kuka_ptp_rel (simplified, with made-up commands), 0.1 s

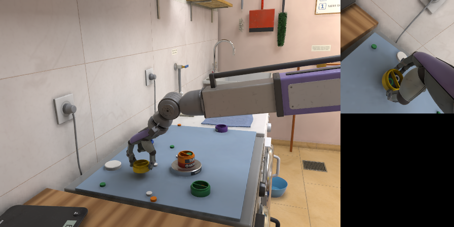R joints -18 81 161 -7 -45 12, 761 232 901, 0 0 -100, 99 16 0, 49, tips 15 14 122, 24 78 123, 6 77 123, -8 29 70, -16 30 60. Torso joints 699. Base. Camera 188 813 1307, 58 -76 -28, -80 -60 -4

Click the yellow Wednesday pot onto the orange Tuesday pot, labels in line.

PTP_REL {A1 -0.30, A2 0.37, A3 -6.2, A4 -2.97, A5 -1.22, A6 5.23}
GRIP(34.1)
SET_ring({ring_x 0.1, ring_y 0.2, ring_z -1.1})
